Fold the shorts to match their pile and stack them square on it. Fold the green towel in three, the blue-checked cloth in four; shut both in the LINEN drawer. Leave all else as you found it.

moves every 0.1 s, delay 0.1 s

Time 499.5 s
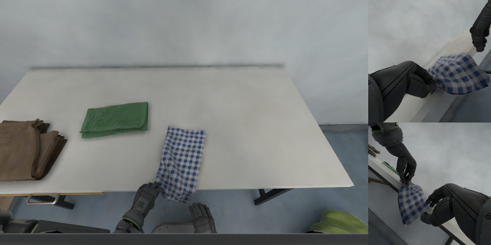C554 R508660272473569567483428567026t512520604i518559605m503559605r489559602l476561592e592614226 L476657289521583552469556423000t513462602i519453605m503453605r489458602l476456592e393599254 E500554

R520493500495500501500t500496500i500504500m500504500r500504500l500504500
R519491500495500500500i500502500m500502500r500502500l500502500
R516491499496500500500t500497500i500502500m500503500r500502500l500503500
R513493499
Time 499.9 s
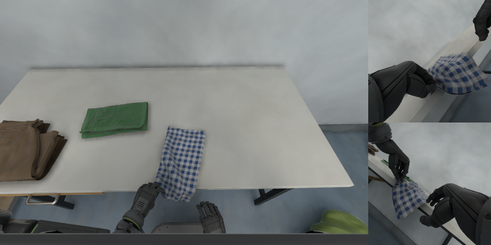C554 R515658272472573562483432572034t512517604i518563605m503563605r489563602l476565592e599610226 L476657289521583552469556423000t513462602i519453605m503453605r489458602l476456592e393599254 E500554

R508496500
hold
R501499500500500500500
hold
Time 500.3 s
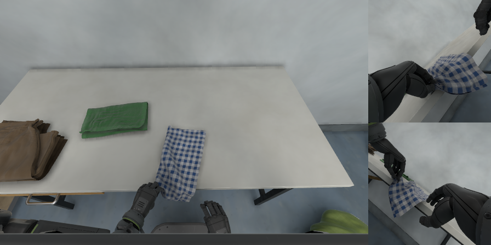C554 R518657272472574561483433572036t512515604i518563605m503564605r489564602l476566592e602607226 L476657289521583552469556423000t513462602i519453605m503453605r489458602l476456592e393599254 E500554

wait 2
R501495503497499501500
R503489508494499501500
R504481516489499502500
R505477522486499502500
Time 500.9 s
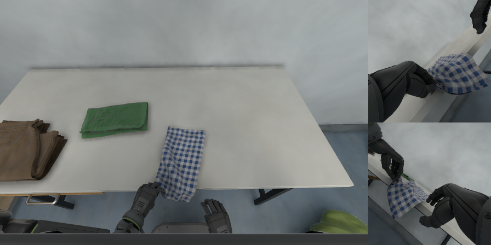C554 R518655274471576558483436575036t512515604i518563605m503564605r489564602l476566592e604606227 L476657289521583552469556423000t513462602i519453605m503453605r489458602l476456592e393599254 E500554

R504478528485498502500
R503482532485498501500
R500488536484498500500e508495528
R498491540484498498500e503499535
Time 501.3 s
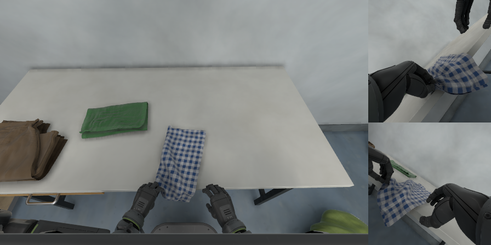C554 R519648283469585542482451586036t512515604i518563605m503564605r489564602l476566592e609602232 L476657289521583552469556423000t513462602i519453605m503453605r489458602l476456592e393599254 E500554

R495494545484498496500
R494495548484498495500
R492496550484498495500
R492496550484498496500
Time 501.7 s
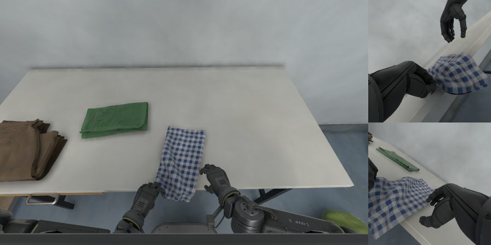C554 R518647299472593524478469593036t512515604i518563605m503564605r489564602l476566592e608602245 L476657289521583552469556423000t513462602i519453605m503453605r489458602l476456592e393600254 E500554

R492497549484498495500e485499554
R492498548484499494500e482497554
R491501547485500493500e477497552
R490504547485501492500
